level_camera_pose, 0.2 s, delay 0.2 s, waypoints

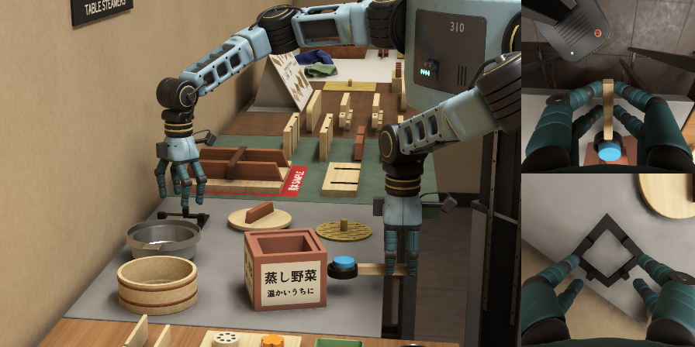R -175 556 1788, 0 100 0, 60 -1 -80, 70, tips 19 -43 131, 19 43 131, -19 43 131, -19 -43 131. L 239 569 1409, 1 100 0, -11 0 -99, 8, tips 19 12 130, 19 -12 131, -19 -12 131, -19 12 131. Base. Camera 1471, 0 27 96, 100 1 0
R456639697500600500560499420070t500500500i500500500m500500500r500500500 L560642602501600500489500401008t500500500i500500500m500500500r500500500 B500500500

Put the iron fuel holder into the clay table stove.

R456639697500600500561499421070 L560644602500600500489500401000t500483492i500526486m500525486r500475486
